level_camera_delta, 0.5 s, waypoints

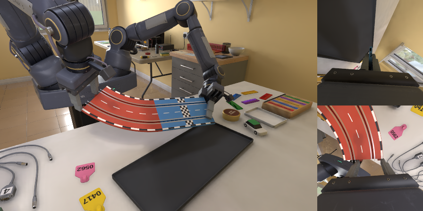R -208 216 498, -16 90 41, -42 32 -85, 62. L 165 327 576, -28 40 -87, 32 -82 -48, 8. Camera 1202, -1 44 90, 100 1 0

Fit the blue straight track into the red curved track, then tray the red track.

R534570464501498485491 L540523467501499487492
